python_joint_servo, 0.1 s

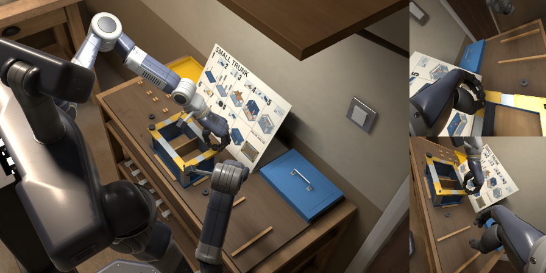R joints 52 38 -56 123 50 -99 -3, 412 -148 218, 0 0 -100, 77 63 0, 34, tips 15 22 124, 23 71 126, 7 72 125, -10 40 66, -21 39 59. L joints 30 99 -121 89 101 -23 0, 518 50 139, 0 1 -100, -58 81 1, 20, tips 17 -29 124, 25 -65 125, 5 -63 125, -10 -43 56, -22 -42 50. Torso joints 653. Base. Camera -33 -646 1222, 38 53 -76, 81 -59 0
right.servo_j([0.901, 0.666, -0.971, 2.143, 0.869, -1.724, -0.052])
right.gripper.move(0.034)
right.move_thumb(0.015, 0.022, 0.124)
right.move_index(0.023, 0.071, 0.126)
right.move_middle(0.007, 0.072, 0.125)
right.move_ring(-0.010, 0.040, 0.066)
right.move_little(-0.021, 0.039, 0.059)
left.servo_j([0.516, 1.733, -2.104, 1.559, 1.767, -0.408, -0.006])
left.gripper.move(0.020)
left.move_thumb(0.017, -0.029, 0.124)
left.move_index(0.025, -0.065, 0.125)
left.move_middle(0.005, -0.063, 0.125)
left.move_ring(-0.010, -0.043, 0.056)
left.move_little(-0.022, -0.042, 0.050)
torso.move(0.653)
base.move(0.000, 0.000, 0.000)

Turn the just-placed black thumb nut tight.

right.servo_j([0.902, 0.664, -0.973, 2.144, 0.866, -1.723, -0.053])
right.move_thumb(0.015, 0.022, 0.125)
right.move_ring(-0.010, 0.040, 0.065)
right.move_little(-0.022, 0.039, 0.059)
left.servo_j([0.442, 1.837, -2.234, 1.617, 1.495, -0.311, 0.510])
left.gripper.move(0.031)
left.move_thumb(0.017, -0.022, 0.124)
left.move_index(0.025, -0.073, 0.125)
left.move_middle(0.005, -0.071, 0.125)
left.move_ring(-0.010, -0.042, 0.058)
left.move_little(-0.021, -0.041, 0.051)
